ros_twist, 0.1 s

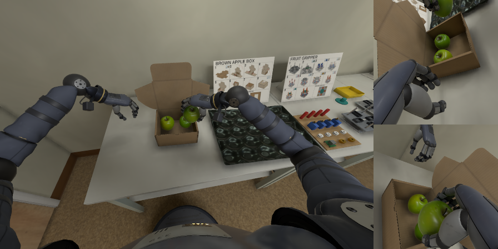R 526 -77 193, 19 25 -95, 55 78 31, 70, tips 14 7 124, 21 90 126, 4 93 125, -12 90 122, -27 89 109. L 573 220 170, 0 0 -100, -34 94 0, 30, tips 15 -24 125, 21 -69 125, 4 -70 125, -13 -71 122, -28 -72 109. Camera 127 -9 608, 64 -7 -77, -12 -99 0

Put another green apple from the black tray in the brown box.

right_twist: {linear: {x: 0.004, y: 0.160, z: 0.000}, angular: {x: -0.02, y: 0.00, z: 0.71}}
right_gripper: {position: 0.056}
right_thumb: {thumb_x: 0.000, thumb_y: 0.000, thumb_z: 0.000}
right_index: {index_x: 0.000, index_y: 0.000, index_z: 0.000}
right_middle: {middle_x: 0.000, middle_y: 0.000, middle_z: 0.000}
right_ring: {ring_x: 0.000, ring_y: 0.000, ring_z: 0.000}
right_little: {little_x: 0.000, little_y: 0.000, little_z: 0.000}
left_twist: {linear: {x: 0.000, y: 0.000, z: 0.000}, angular: {x: 0.00, y: 0.00, z: 0.00}}
left_gripper: {position: 0.030}
left_thumb: {thumb_x: 0.000, thumb_y: 0.000, thumb_z: 0.000}
left_index: {index_x: 0.000, index_y: 0.000, index_z: 0.000}
left_middle: {middle_x: 0.000, middle_y: 0.000, middle_z: 0.000}
left_ring: {ring_x: 0.000, ring_y: 0.000, ring_z: 0.000}
left_little: {little_x: 0.000, little_y: 0.000, little_z: 0.000}
